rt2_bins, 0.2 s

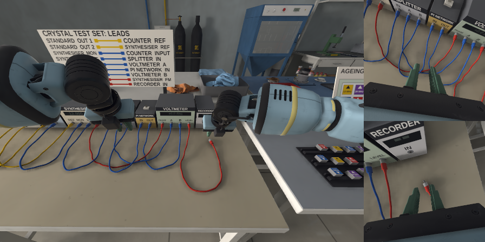R 638 -134 68, 43 0 -90, -1 -100 -1, 24. L 559 192 169, 42 6 -91, 14 -99 0, 24. Base. Head 0 37. Camera 226 0 443, 80 0 -60, 0 -100 0

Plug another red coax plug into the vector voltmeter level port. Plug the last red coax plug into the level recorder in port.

0 128 126 118 128 128 148 200 128 128 128 128 128 128 200 128 128 128 128 128
